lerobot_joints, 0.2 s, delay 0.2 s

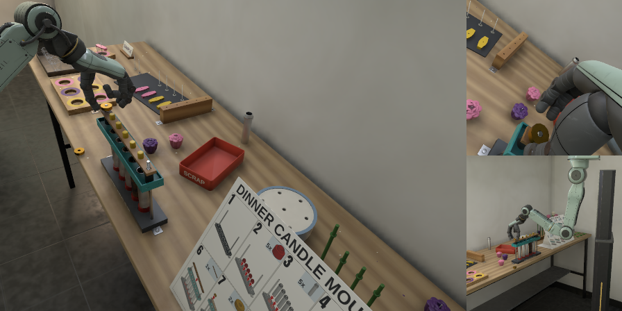R joints 4 4 119 -12 -87 17, 573 -58 213, 0 0 -100, 91 -41 0, 47, tips 21 22 149, 31 88 150, 9 88 150, -13 48 80. Torso joints 832. Base. Camera 41 -715 689, 71 35 -61, 51 -85 11
{"j1.pos": 3.9, "j2.pos": 3.7, "j3.pos": 118.5, "j4.pos": -12.0, "j5.pos": -86.9, "j6.pos": 17.1, "grip.pos": 41, "thumb_x.pos": 21.1, "thumb_y.pos": 21.9, "thumb_z.pos": 148.6, "index_x.pos": 31.0, "index_y.pos": 88.0, "index_z.pos": 149.8, "middle_x.pos": 8.6, "middle_y.pos": 88.0, "middle_z.pos": 149.6, "ring_x.pos": -13.3, "ring_y.pos": 48.3, "ring_z.pos": 79.7, "t1.pos": 832.0, "forward.pos": 0.0, "left.pos": 0.0, "turn_left.pos": 0.0}

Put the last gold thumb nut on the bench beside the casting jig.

{"j1.pos": 3.6, "j2.pos": 2.8, "j3.pos": 119.5, "j4.pos": -12.2, "j5.pos": -87.1, "j6.pos": 17.2, "grip.pos": 40, "thumb_x.pos": 19.1, "thumb_y.pos": 23.9, "thumb_z.pos": 148.7, "index_x.pos": 30.9, "index_y.pos": 87.6, "index_z.pos": 150.3, "middle_x.pos": 8.6, "middle_y.pos": 88.0, "middle_z.pos": 149.6, "ring_x.pos": -13.3, "ring_y.pos": 48.3, "ring_z.pos": 79.8, "t1.pos": 832.0, "forward.pos": 0.1, "left.pos": 0.0, "turn_left.pos": 0.0}
